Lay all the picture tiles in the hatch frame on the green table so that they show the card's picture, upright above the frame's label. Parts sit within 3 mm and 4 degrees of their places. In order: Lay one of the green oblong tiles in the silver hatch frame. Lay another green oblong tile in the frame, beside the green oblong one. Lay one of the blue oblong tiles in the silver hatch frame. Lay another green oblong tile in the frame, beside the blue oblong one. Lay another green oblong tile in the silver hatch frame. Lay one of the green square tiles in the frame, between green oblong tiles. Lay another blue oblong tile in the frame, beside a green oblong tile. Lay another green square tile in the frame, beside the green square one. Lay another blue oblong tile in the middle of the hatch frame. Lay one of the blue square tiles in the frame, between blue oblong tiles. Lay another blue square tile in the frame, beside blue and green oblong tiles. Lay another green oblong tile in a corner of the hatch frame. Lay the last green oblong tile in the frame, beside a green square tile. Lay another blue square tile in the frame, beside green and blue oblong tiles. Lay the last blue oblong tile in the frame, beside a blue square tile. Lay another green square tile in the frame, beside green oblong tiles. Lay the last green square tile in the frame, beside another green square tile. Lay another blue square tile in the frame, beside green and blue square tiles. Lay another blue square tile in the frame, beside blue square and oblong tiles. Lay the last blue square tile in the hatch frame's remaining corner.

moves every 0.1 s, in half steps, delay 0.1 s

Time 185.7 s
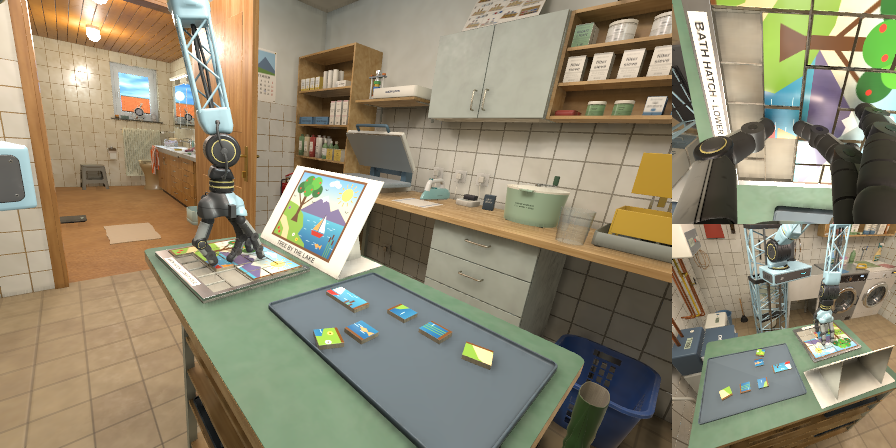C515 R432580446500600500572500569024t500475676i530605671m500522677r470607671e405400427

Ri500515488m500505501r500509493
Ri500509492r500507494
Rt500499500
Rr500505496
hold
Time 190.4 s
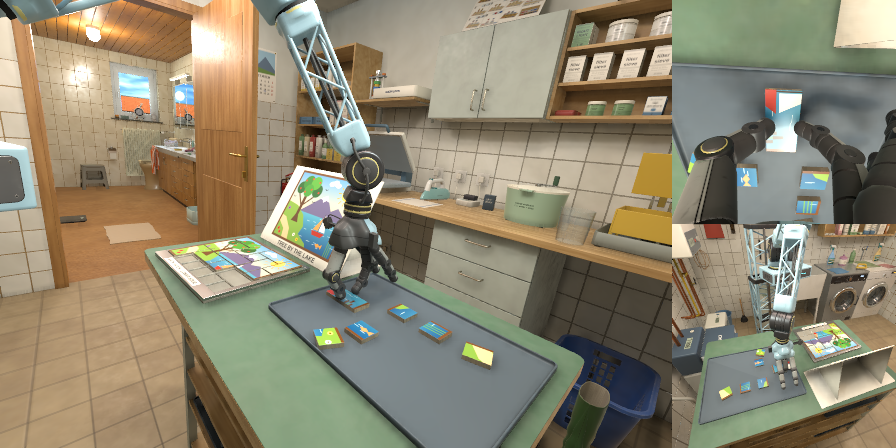C515 R516582416500600500577500564024t500475676i530623658m500523678r470622659e451417405

Rt500507498i500492506r500492506
Ri500492506m500487496r500492506
Ri500492505r500492506
Ri500492505r500492505
R498498498i500492505r500492505
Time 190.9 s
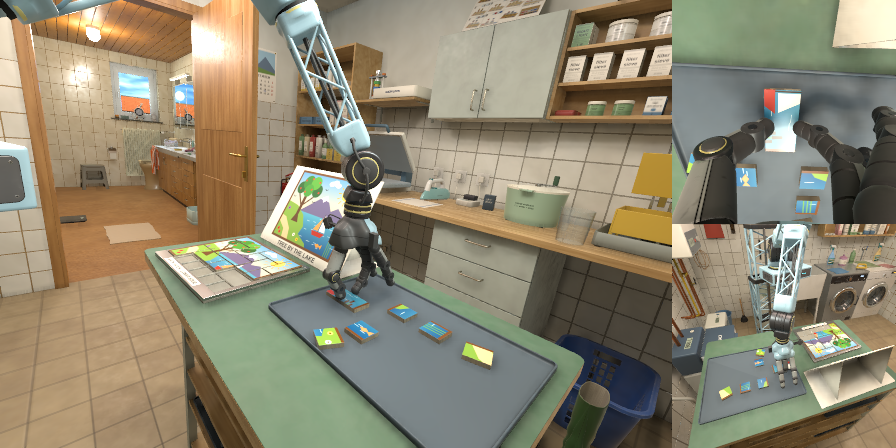C515 R516582416500600500577500564024t500475676i530611667m500522678r470611668e451417404

R498492498i500493504r500492505
R500480500i500493504r500492505
R498472498i500493504
R486472493
R470474486500498500500i500495503r500499500
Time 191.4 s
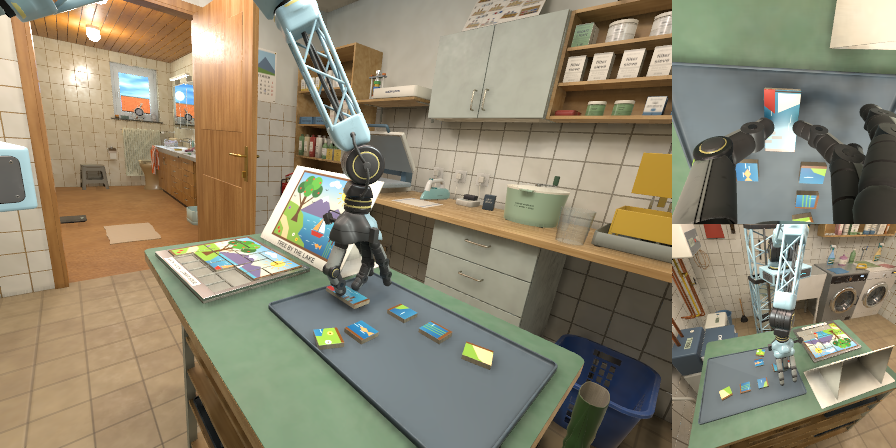C515 R515578416500600500577500564024t500475676i530601673m500522678r470600675e449413403

R444474487i500495503
R423476492500498500500
R408480501498496500500r500498501
R404486508
R403490514
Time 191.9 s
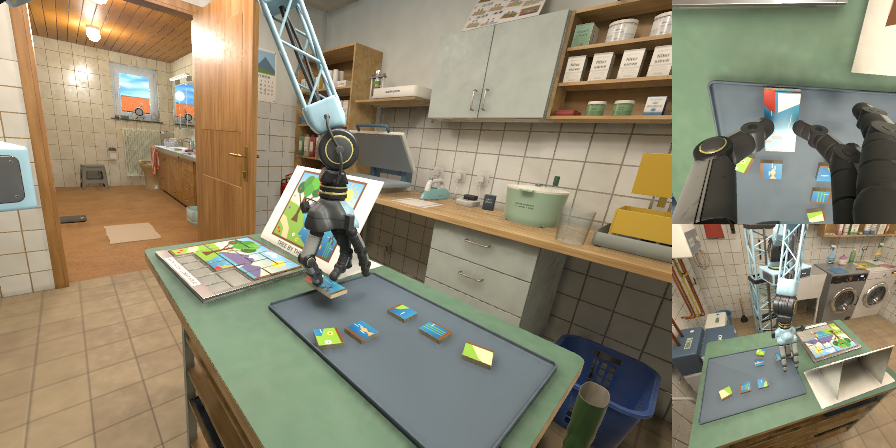C515 R497572414501600500576500566024t500475676i530595676m500522678r470598675e439401402

R401494517500498502500
R402498521500496502500
R403500527
R406502530498498500500
R407506532498496500500
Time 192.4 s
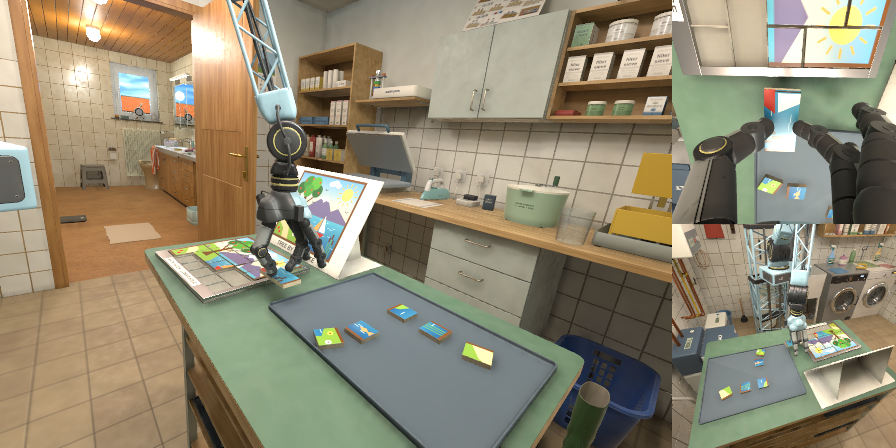C515 R471571419501600500574500567024t500475676i530595676m500522678r470597676e427395406

R407510536
R415512541500498502500e460500535
R431514539500498502500e467504536
R448516534
R469512525
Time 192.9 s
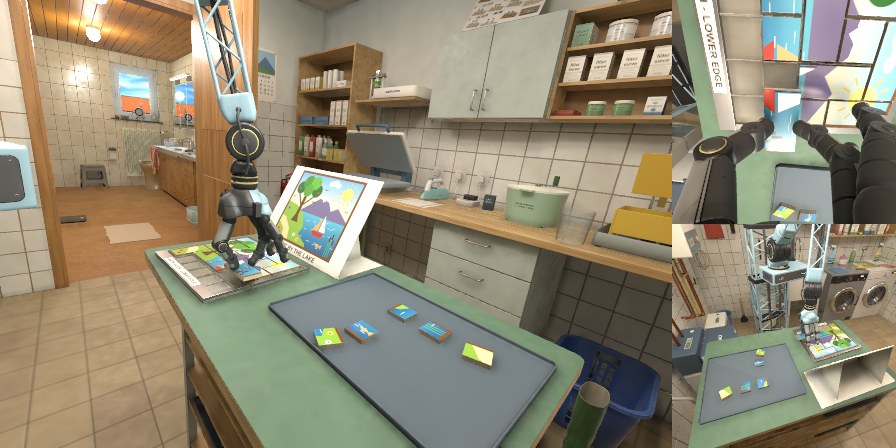C515 R449574429500600500573500569024t500475676i530595676m500522678r470597676e417395415

R483508518
R494504509
hold
hold
hold
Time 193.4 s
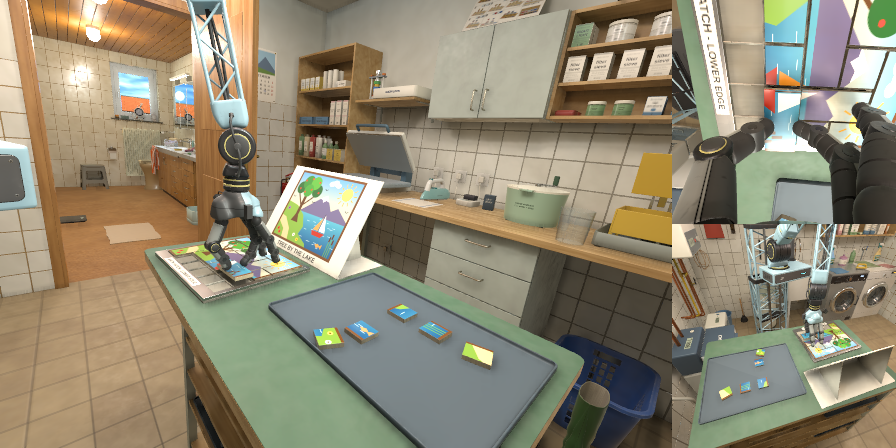C515 R446576433500600500573500569024t500475676i530595676m500522678r470597676e416396417

R500504500502498500500
R502512500
R502514498
R500514500
R500510500
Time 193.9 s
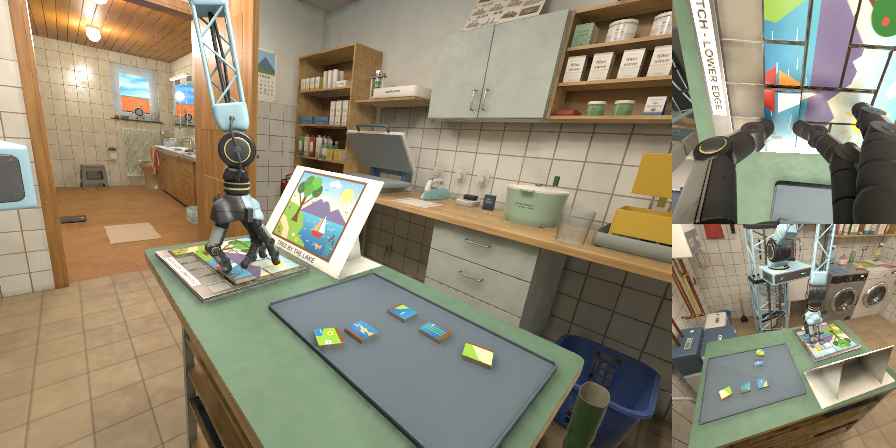C515 R446579433500600500572500569024t500475676i530595676m500522678r470597676e419398417

R500506500r500499500
R500502500t500505498i500508496m500492497r500506496
Rt500500499i500517491m500499499r500516490
Rt500496500i500521487m500505500r500521487
Rt500496500i500518488m500506500r500521486
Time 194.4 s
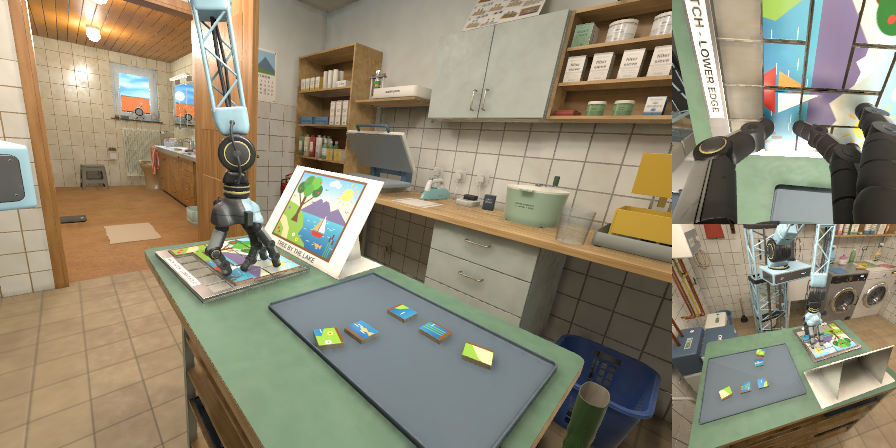C515 R446580433500600500572500569024t500474676i530606671m500522678r470606670e420399417

Ri500514489r500515489
Ri500510492
hold
hold
hold
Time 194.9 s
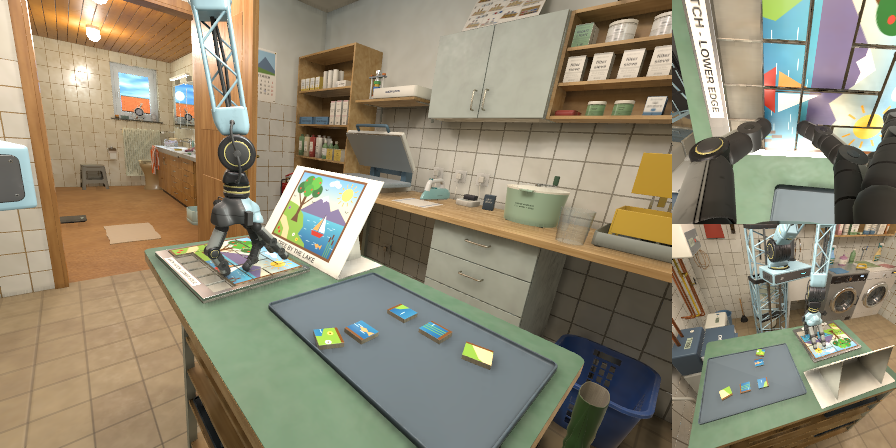C515 R446580433500600500572500569033t500471676i530624658m500527678r470624657e420399417

R500492500i500501499
R503482497
R522474489500508500500
R546470478498516500500
R576470463498524500500
R598474451500530500500
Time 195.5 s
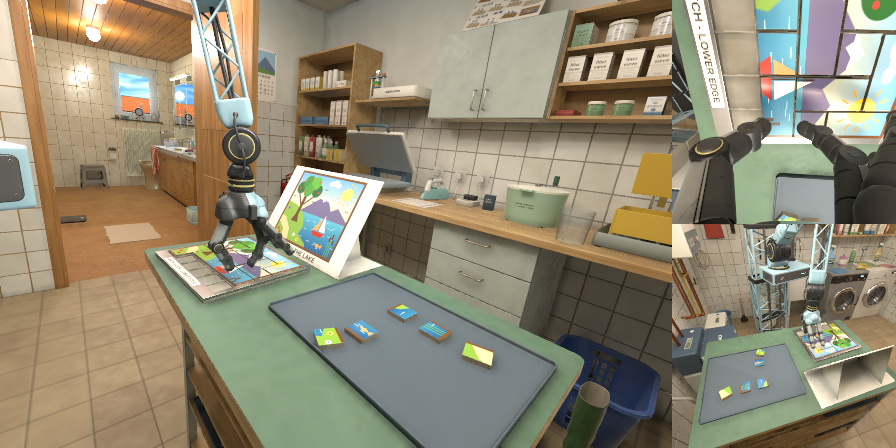C515 R453574429500600500577500563033t500471676i530625657m500527678r470624657e419395413

R611480444500532500500
R615486443500532500500
R614490447500534500500e542518485
R613492445500534498500
R613494445500534498500
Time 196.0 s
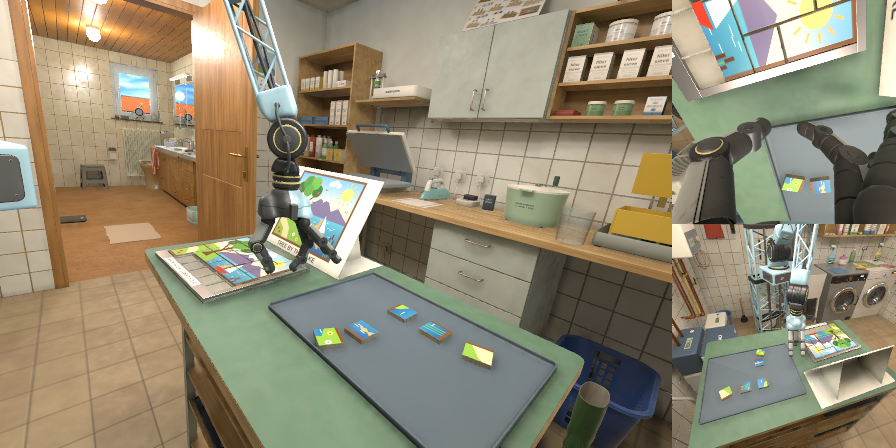C515 R483569415500600500593500537033t500471676i530625657m500528678r470624657e431398407

R613496445500534498500
R615496445500532498500
R613498445500532500500
R613502443500534500500
R615504443500534498500
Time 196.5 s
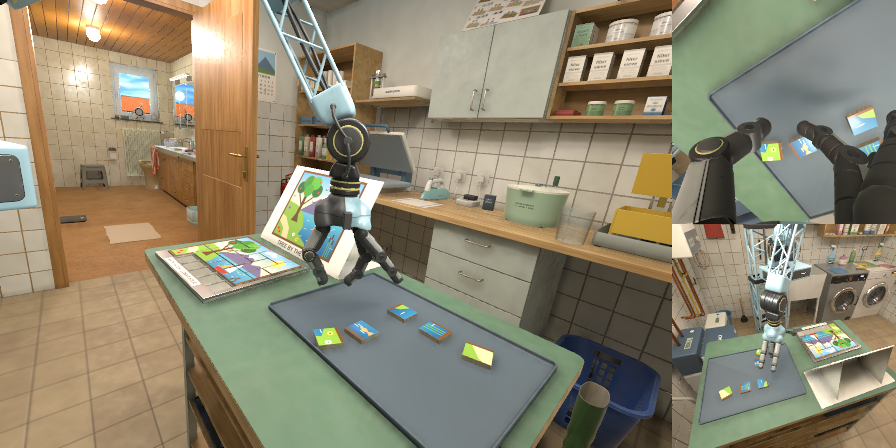C515 R513568400499600500600501506033t500471676i530625657m500528678r470624657e446408403

R613504445500532498500e553556489
R611506446500532498500e555560488
R613508445500534498500e557564482
R615510445500534498500e560568473
R613516445502532498500e559576471
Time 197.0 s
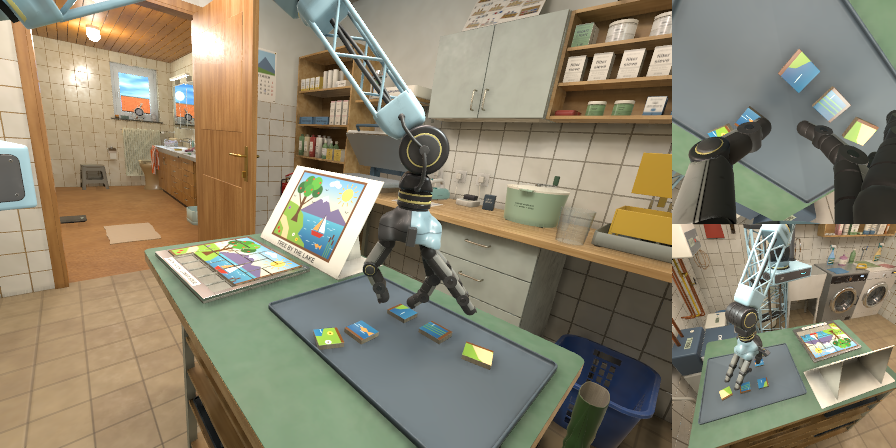C515 R544570385499600499597501475033t500471676i530625657m500528678r470624657e461426398

R611518446501532496500e558580467
R598522451500530498500
R583522458500526498500
R559518471501518496500
R536512484501510496500
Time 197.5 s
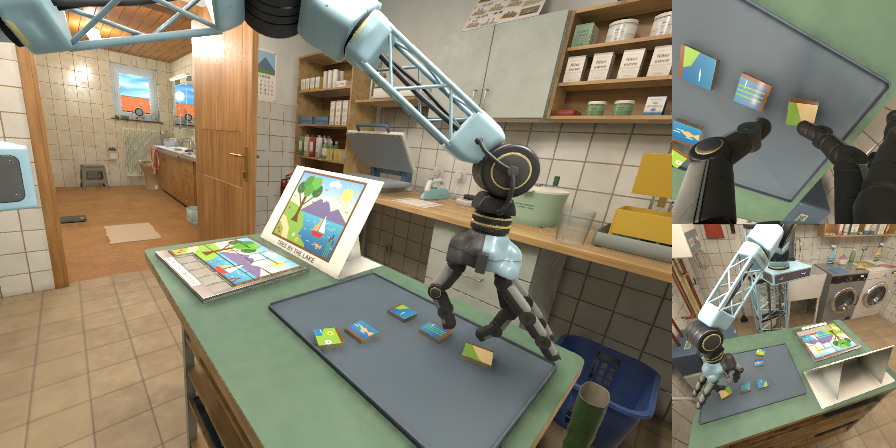C515 R570575372499600499586501450033t500471676i530625657m500528678r470624657e475446389

R515506493
R504502499500502498500
hold
hold
hold
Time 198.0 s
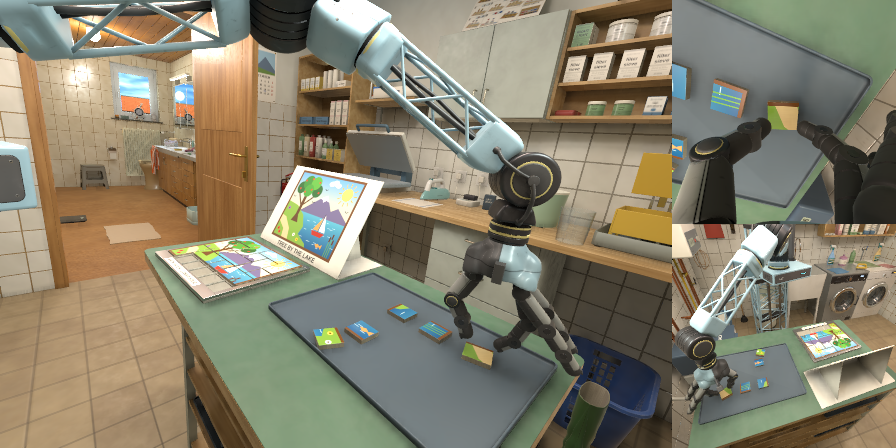C515 R574577371500600500585500447033t500471676i530625657m500528678r470624657e476448388

hold
R502512502
R505524503500498500500
R504528501
R502520500
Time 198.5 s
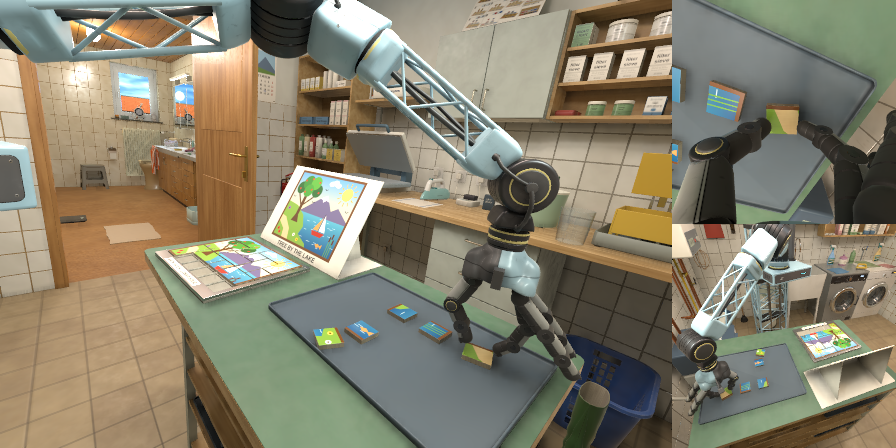C515 R574581371500600500585500448033t500471676i530625657m500528678r470624657e477451388

R498512500
R500506500
hold
R500502500
Rt500501500m500499500
Rt500505500m500495500
Rt500508500m500492500
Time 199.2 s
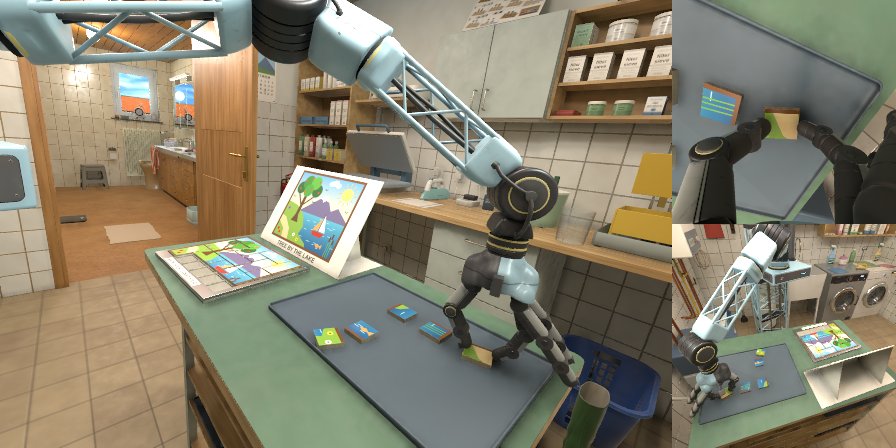C515 R574582371500600500585500448032t500471676i530625657m500527678r470624657e477452388

Rt500511500m500489500
Rt500502500i500499501m500496499r500499500
Rt500505498i500494505m500491497r500496504
Rt500507497i500493506m500488495r500493506
Ri500492506r500492506
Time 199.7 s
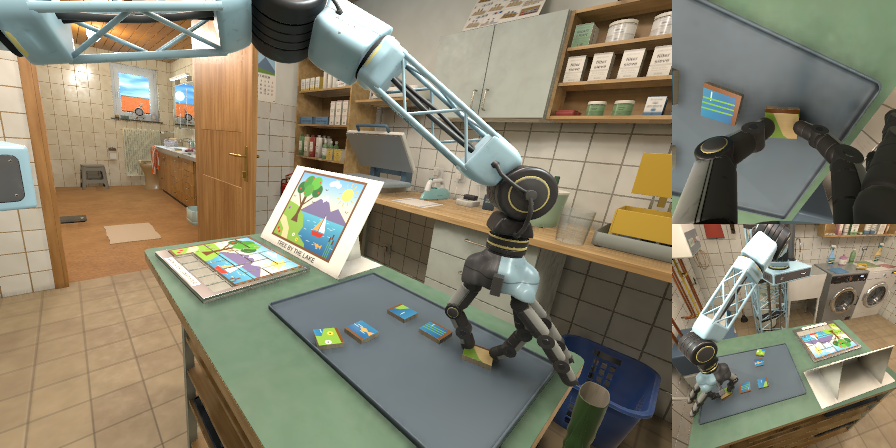C515 R575582371500600500585500448024t500475676i530621660m500522678r470621660e477452388

Ri500492506r500492506
Ri500492506r500492506
Ri500492505r500492505
Ri500492505r500492505
R498498500i500492505r500492505
